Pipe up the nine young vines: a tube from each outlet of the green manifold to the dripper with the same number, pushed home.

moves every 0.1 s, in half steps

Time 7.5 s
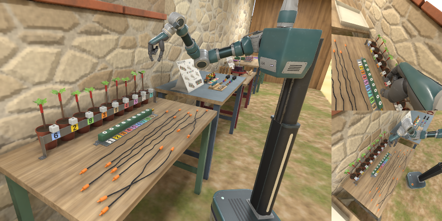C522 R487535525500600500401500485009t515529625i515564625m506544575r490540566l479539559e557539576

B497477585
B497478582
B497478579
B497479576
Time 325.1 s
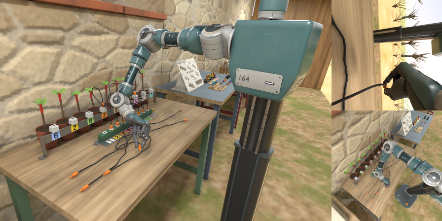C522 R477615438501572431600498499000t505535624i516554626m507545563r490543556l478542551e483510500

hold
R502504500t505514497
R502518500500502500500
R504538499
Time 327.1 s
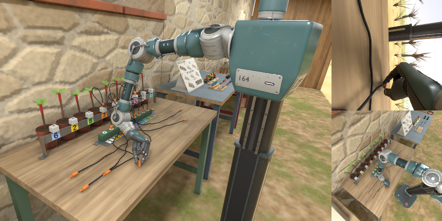C522 R477636438500572431600498498001t504534624i517554626m507545563r490543556l478542551e474523487

Rt501498500i500502500
Rt501498500i500503500
Rt505495500i499508499m500499503r500498502l500499502
Rt509494500i498511499r500499504l500499503
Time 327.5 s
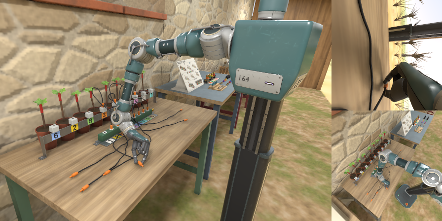C522 R477636438500572431600498498006t505530624i517558626m507545563r490543556l478542551e474523487

Rt511495499m500499507r500498507l501498506
Rt508499499i499504500m500499504l501499503
Rt503502500m500500503r500500504l501498504
Ri500498500m500500502r500500502l501499503
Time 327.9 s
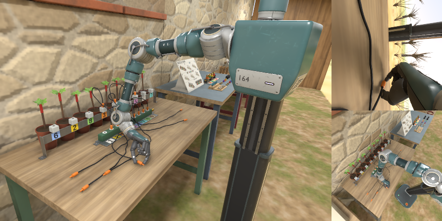C522 R477636438500572431600498498013t515526624i515566625m507544569r490541563l479540556e474523487

R502494500t500502500r500500502
R502484500t500502500m500500502r500500502l500500502
R502468500m500500502r500500502
R504448501m500500502r500499501
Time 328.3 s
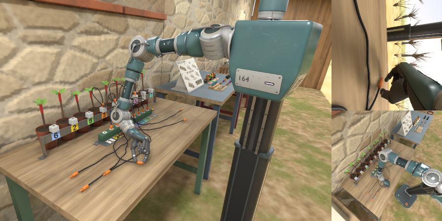C522 R477634438500572431600498498011t515528624i515565625m507544571r490541565l479539559e475521489

R502434500m499500502r500499501
R502428500m499500502
R502434500m500500502
R504452499
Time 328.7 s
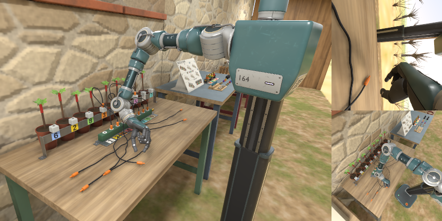C522 R477619438500572431600498498010t515529624i515565625m506543573r490540566l479539559e482512498

R504470499
R502486498500500500500
hold
hold
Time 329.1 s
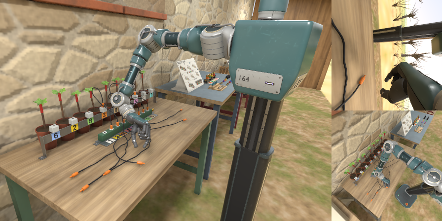C522 R477615438500572431600498498010t515529624i515565625m507543574r490540566l479539559e484510501

hold
R504490499508500498500
R504480497516498499500
R501468496525494501500
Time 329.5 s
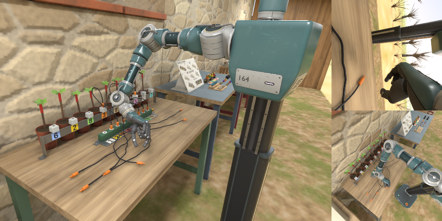C522 R477613438501576435600497498010t515529624i515565625m507543574r490540566l479539559e485509502

R501462496531488502500
R499460494535476503500
R499466494536464505500
R496476493532452508500
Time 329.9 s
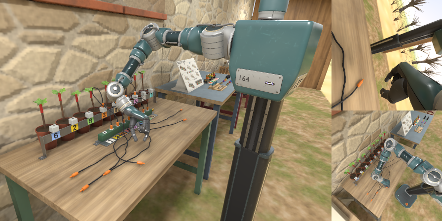C522 R477606438508589455599499514010t515529624i515565625m507543574r490540566l479539559e485508502

R497486495526442509500
R499492494522438508500
R501494496516438509500
R499498496507440505500
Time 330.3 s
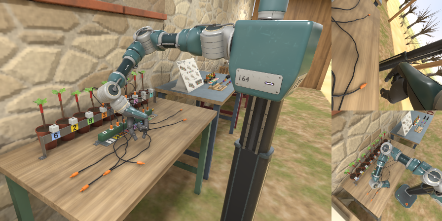C522 R476604438516596475584499554010t515529624i515565625m507543574r490540566l479539559e478512494

R498504500499442496500
R496514501489444486500e477512466
R496520501483448475500e476510462
R494526499481450467500
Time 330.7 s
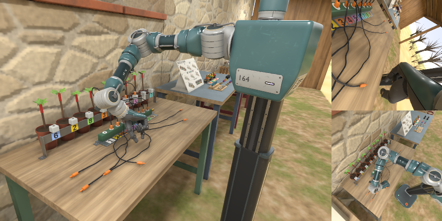C522 R476607438534592479556498583010t515529624i515565625m507543574r490540566l479539559e473515486

R496528499482452461500
R496528499483452459500
R496528499485452458500
R497526496490456461500
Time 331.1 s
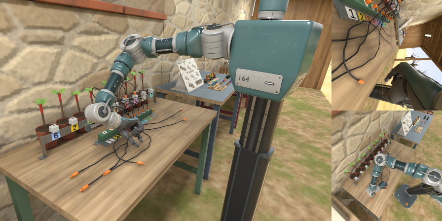C522 R475611438561578485528497596010t515529624i515565625m507543574r490540566l479539559e467522474

R499522496495464466500
R502516498497474476500
R502510498499482486500
hold
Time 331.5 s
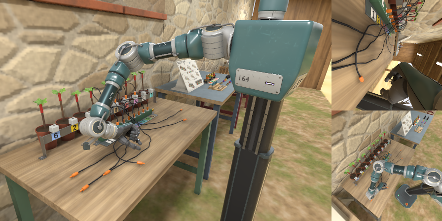C522 R475615438579561499503497600010t515529624i515565625m507543574r490540566l479539559e465528465

R502500500500498498500
R502498502
R502498502500500500500
R504502499
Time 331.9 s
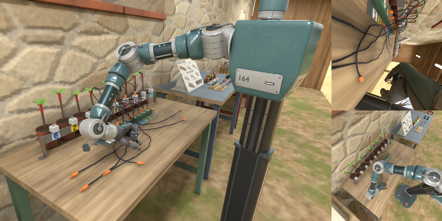C522 R475615438580560500502498600010t515529624i515565625m507543574r490540566l479539559e465528464

R502518500
R502536500
R502560500
R504578499500502500500
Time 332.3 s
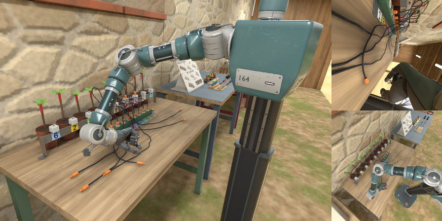C522 R475622438580560500501497600010t515529624i515565625m507543574r490540566l479539559e465532460

R504578499
R502562500
R502540500
R502524502
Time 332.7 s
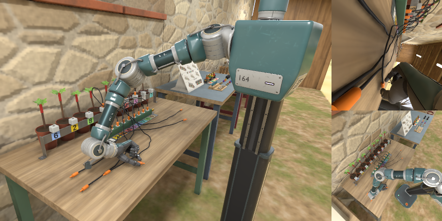C522 R475636438580559500502497600010t515529624i515565625m507543574r490540566l479539559e467542453

hold
hold
R504500501500500502500t502504500i500497500
Rt502509498i501493498m500500498r500500498l500500498
